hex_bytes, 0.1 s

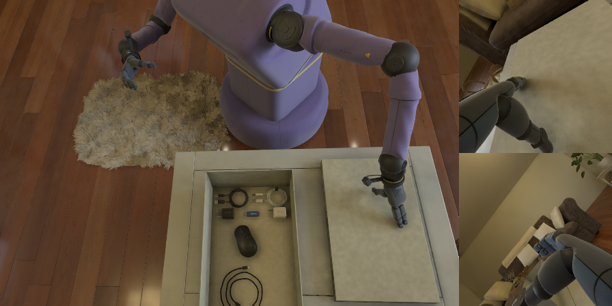R -372 876 755, 84 -14 -53, -54 -8 -84, 83, tips 17 -11 104, 26 92 107, 7 92 107. L 395 1155 388, -13 97 19, -53 -24 81, 83, tips 13 3 105, 26 -130 84, 7 -130 84. Camera 1649, -9 89 46, 100 10 0

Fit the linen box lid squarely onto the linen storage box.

8008008008008008000008008008008008008008008008007FE7FE81D80080080000080080080080080D80480080D804
